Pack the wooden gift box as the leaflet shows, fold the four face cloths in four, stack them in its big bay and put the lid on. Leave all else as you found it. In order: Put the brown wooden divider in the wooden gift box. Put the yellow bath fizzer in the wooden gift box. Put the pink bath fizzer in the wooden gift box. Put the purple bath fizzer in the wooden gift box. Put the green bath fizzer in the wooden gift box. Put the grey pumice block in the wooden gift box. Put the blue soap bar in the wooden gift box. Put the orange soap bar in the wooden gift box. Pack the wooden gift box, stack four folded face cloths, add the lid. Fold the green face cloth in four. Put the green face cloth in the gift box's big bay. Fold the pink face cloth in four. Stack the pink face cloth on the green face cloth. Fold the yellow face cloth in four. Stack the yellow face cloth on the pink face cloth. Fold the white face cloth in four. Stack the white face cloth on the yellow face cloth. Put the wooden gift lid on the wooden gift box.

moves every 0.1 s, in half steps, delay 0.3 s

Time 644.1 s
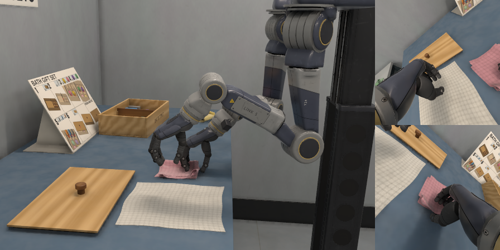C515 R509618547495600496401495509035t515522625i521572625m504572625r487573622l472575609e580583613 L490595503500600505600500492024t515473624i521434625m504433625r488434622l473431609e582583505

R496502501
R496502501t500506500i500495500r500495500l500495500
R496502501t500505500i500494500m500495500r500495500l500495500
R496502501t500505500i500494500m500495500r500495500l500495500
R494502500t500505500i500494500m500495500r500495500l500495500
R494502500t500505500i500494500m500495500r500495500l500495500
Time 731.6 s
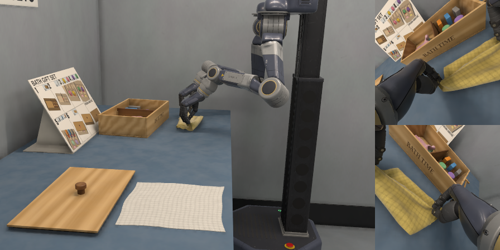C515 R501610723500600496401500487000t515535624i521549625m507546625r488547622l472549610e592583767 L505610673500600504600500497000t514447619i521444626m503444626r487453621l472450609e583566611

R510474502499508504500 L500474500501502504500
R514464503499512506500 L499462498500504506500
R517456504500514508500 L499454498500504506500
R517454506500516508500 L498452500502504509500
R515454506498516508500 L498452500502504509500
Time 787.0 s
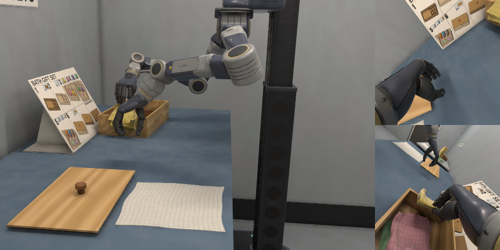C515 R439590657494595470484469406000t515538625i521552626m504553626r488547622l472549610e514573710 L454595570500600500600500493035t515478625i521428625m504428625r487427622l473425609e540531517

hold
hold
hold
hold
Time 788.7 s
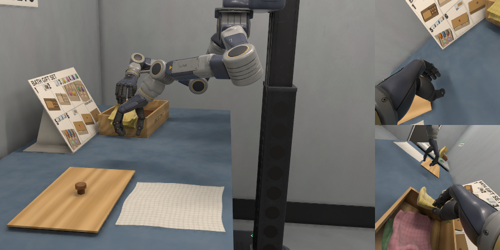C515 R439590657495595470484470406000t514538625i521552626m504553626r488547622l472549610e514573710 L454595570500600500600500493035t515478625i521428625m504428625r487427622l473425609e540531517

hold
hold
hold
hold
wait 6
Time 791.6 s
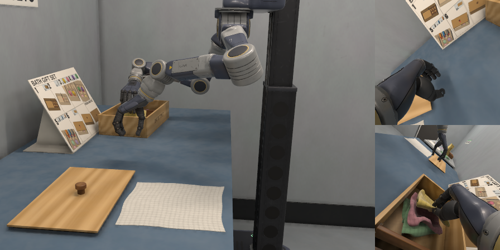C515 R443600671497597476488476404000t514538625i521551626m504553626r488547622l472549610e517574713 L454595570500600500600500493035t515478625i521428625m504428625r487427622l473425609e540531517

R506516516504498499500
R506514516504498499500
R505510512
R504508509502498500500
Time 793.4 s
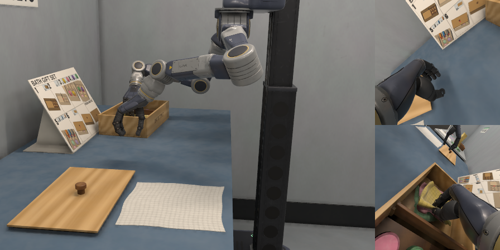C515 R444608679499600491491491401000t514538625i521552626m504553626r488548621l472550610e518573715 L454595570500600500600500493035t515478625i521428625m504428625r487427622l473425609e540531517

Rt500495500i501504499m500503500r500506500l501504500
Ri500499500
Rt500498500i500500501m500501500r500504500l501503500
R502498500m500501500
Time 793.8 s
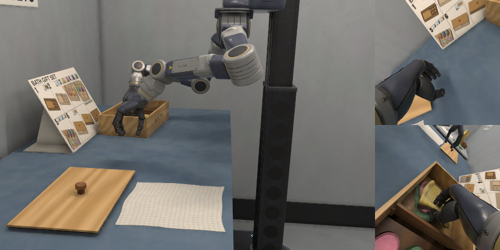C515 R444609679499600493491493401018t515531624i521564626m504563625r488559621l472564610e517573715 L454595570500600500600500493035t515478625i521428625m504428625r487427622l473425609e540531517

R502496500i500501500
R501488502
R503482503502500500500
R503478503
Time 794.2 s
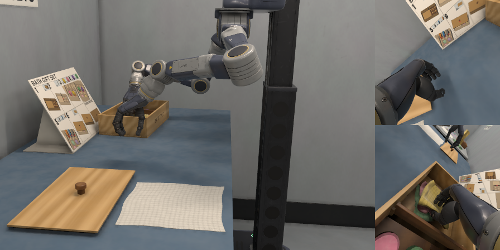C515 R444609679499600493491493401021t515529624i521565626m504565625r488565621l473567610e517573715 L454595570500600500600500493035t515478625i521428625m504428625r487427622l473425609e540531517

R502478500502502499500t500498500i500502500m500502500r500502500l500502500
R502476500502510499500
R506472501502518500500
R508468500500526500500
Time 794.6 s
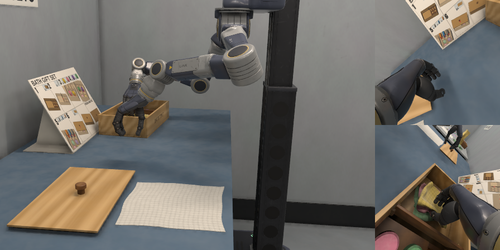C515 R445605679499600494491494401022t515528624i521565626m504565625r488566621l473568610e517573715 L454595570500600500600500493035t515478625i521428625m504428625r487427622l473425609e540531517

R508466500500532500500t500497500i500503500m500503500r500503500l500503500
R509468498502534499500
R509468498502534499500m500503500
R507468498502536499500
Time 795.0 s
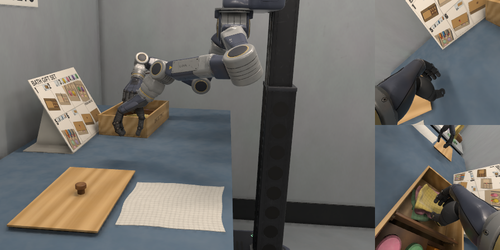C515 R445598679499600495479495402026t515526624i521567626m504567625r488568621l473570610e519574715 L454595570500600500600500493035t515478625i521428625m504428625r487427622l473425609e540531517

R507470496502536499500
R508472494502534499500
R508472494502532499500
R506476493502526499500
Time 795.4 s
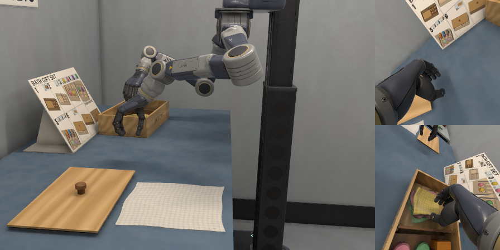C515 R447591679499600497453497412031t515524624i521570626m504570625r488571621l473572610e523576713 L454595570500600500600500493035t515478625i521428625m504428625r487427622l473425609e540531517

R505484495502520499500
hold
R502498500
hold
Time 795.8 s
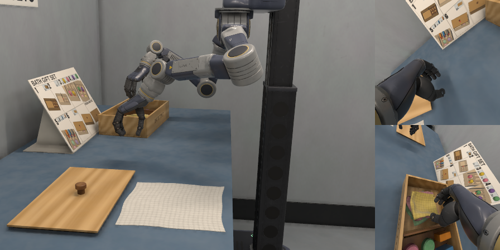C515 R448585677500600499433499425032t515524624i521570626m504570625r488571621l473572610e525577711 L454595570500600500600500493035t515478625i521428625m504428625r487427622l473425609e540531517

hold
hold
L501500502
L494494507500502502500
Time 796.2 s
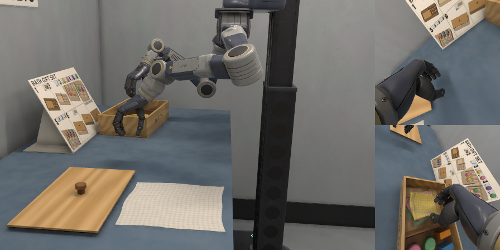C515 R448584677500600500430500428032t515524624i521570626m504570625r488571621l473572610e525577710 L454595570500600500600500493035t515478625i521428625m504428625r487427622l473425609e540531517

L481486516499504506500e484512504
L466476528498508510500e473522510
L455468540497510514500e461530515
L446458550496510517500e452536519
L441448559497512520500e446544527
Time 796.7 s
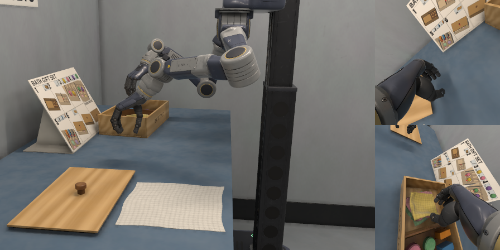C515 R448584677500600500430500428032t515524624i521570626m504570625r488571621l473572610e525577710 L451593572497600500600503491035t515478625i521428625m504428625r487427622l473425609e538532517

L441440568498512522500e441550537
L444436572500510523500e441556547
L450434576501506521500e438558556
L458436574504504517500e439560567
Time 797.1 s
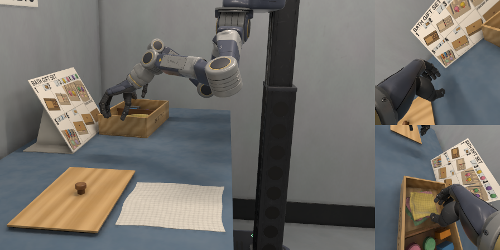C515 R448584677500600500430500428032t515524624i521570626m504570625r488571621l473572610e525577710 L438582584484599498597515482035t515478625i521428625m504428625r487427622l473425609e528540522

R502502500 L468442570505502514500e448562575
L478454562506498510500e458560584
L488468555507496506500e471558590
L498484547506494500500e483556591
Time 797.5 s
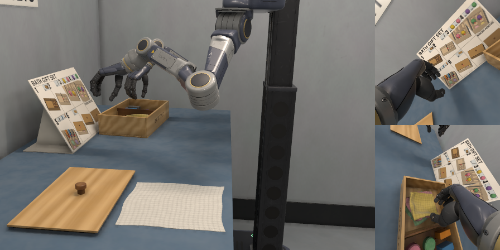C515 R448584677500600500430500428032t515524624i521570626m504570625r488571621l473572610e525577710 L426568600470595501593529478035t515478625i521428625m504428625r487427622l473425609e514552534

L507502539506494493500e494550589
L515518531505494487500e505546584
L523532522504492483500e513540578
L529540516501492482500e521534569
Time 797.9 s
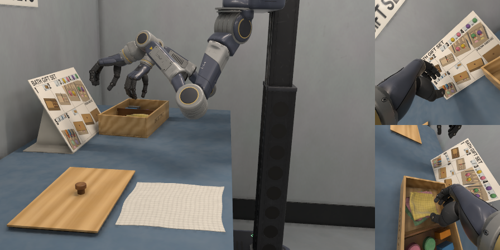C515 R448584677500600500430500428032t515524624i521570626m504570625r488571621l473572610e525577710 L424562612469595504593531483035t515478625i521428625m504428625r487427622l473425609e506565553

L534546511499492479500e526528560
L535548507497494479500e526522550
L536546505497496481500e525518541
L532542502496496483500e523514531
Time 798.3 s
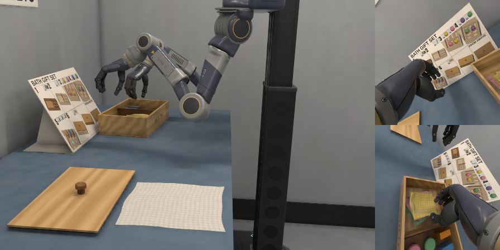C515 R448584677500600500430500428032t515524624i521570626m504570625r488571621l473572610e525577710 L429569616482598505598519489035t515478625i521428625m504428625r487427622l473425609e509574570

L529534501498496485500e519510523
L521524499499498489500e514506516
L513514499497500495500
hold
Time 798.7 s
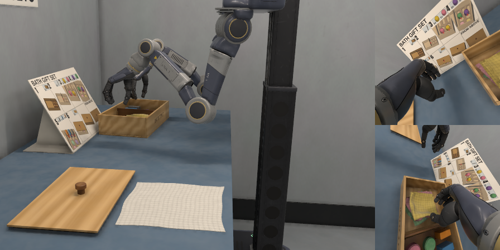C515 R448584677500600500430500428032t515524624i521570626m504570625r488571621l473572610e525577710 L437579617496600503600504492035t515478625i521428625m504428625r487427622l473425609e515578580

L502502499500500500500
L502500499
hold
L502500500
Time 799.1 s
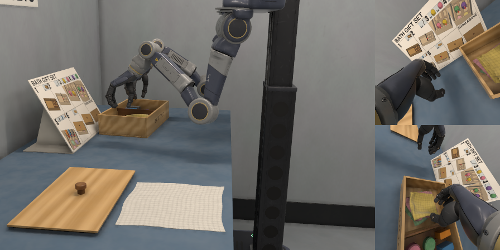C515 R448584677500600500430500428032t515524624i521570626m504570625r488571621l473572610e525577710 L439581617500600501600500492035t515478625i521428625m504428625r487427622l473425609e517579582

hold
B499501500
B498506500
B497513500
B495519500
B492525500
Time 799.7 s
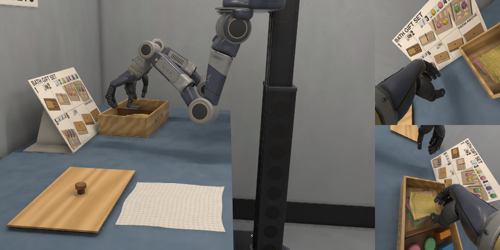C515 R448584677500600500430500428032t515524624i521570626m504570625r488571621l473572610e525577710 L439581617500600502600500492035t515478625i521428625m504428625r487427622l473425609e517579582

B490532499
B489538499
B488543500
B487547500
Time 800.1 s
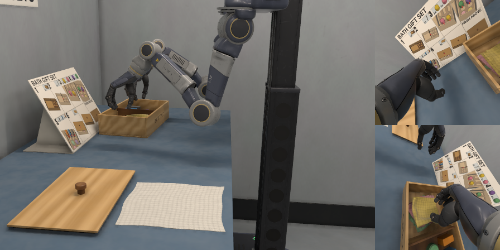C515 R450584669500600500430500428032t515524624i521570626m504570625r488571621l473572610e527577702 L441581609500600502600500493035t515478625i521428625m504428625r487427622l473425609e519579574

B485552499
B484556499
B483560499
B482563499
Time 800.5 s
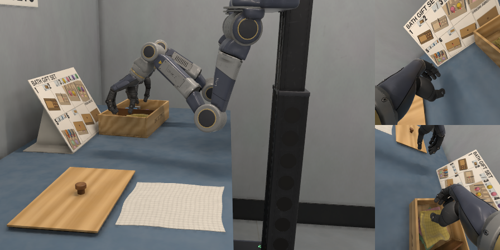C515 R454584650500600500430500428032t515524624i521570626m504570625r488571621l473572610e530577683 L445581590500600502600500492035t515478625i521428625m504428625r487427622l473425609e522579555

B481565500
B480567500
B480568499
B480568499
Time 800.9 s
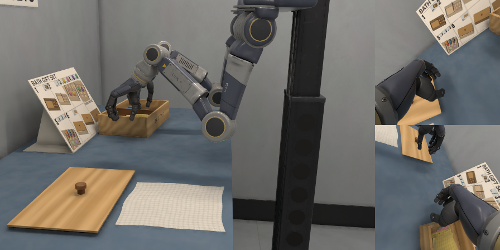C515 R459584624500600500430500429032t515524624i521570626m504570625r488571621l473572610e536577656 L450581564500600502600500492035t515478625i521428625m504428625r487427622l473425609e527579528

B481568499
B481567499
B481566499
B481564500
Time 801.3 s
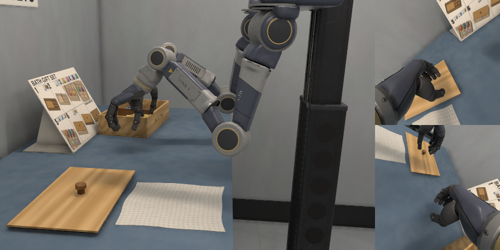C515 R466584593500600500430500429032t515524624i521570626m504570625r488571621l473572610e542577626 L456581533500600502600500492035t515478625i521428625m504428625r487427622l473425609e534579498

B482561500
B483557499
B485554499
B486549499
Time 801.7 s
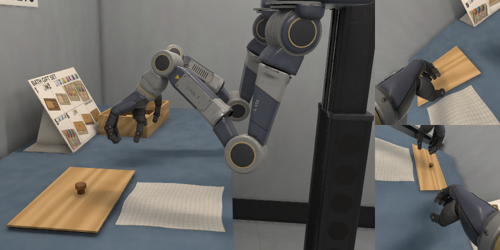C515 R471584563500600500430500429032t515524624i521570626m504570625r488571621l473572610e548577596 L462581503500600502600500492035t515478625i521428625m504428625r487427622l473425609e539579468

B487544500
B489539500
B490534500
B492528499
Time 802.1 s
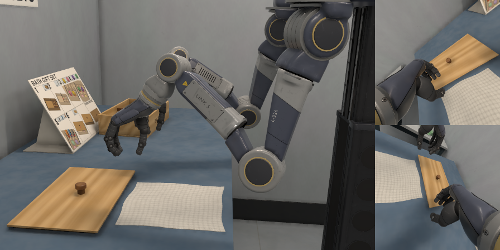C515 R476584539500600500430500429032t515524624i521570626m504570625r488571621l473572610e553577571 L467581479500600502600500491035t515478625i521428625m504428625r487427622l473425609e544579443

B494522499
B496515500
B497508500
hold
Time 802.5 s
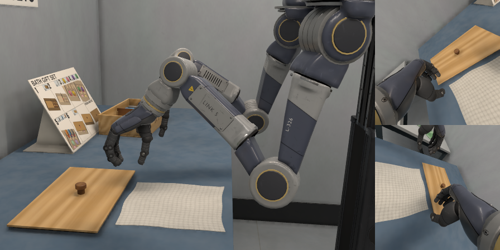C515 R479584523500600500429500429032t515524624i521570626m504570625r488571621l473572610e557577556 L470581463500600502600500491035t515478625i521428625m504428625r487427622l473425609e547579428

hold
hold
hold
hold
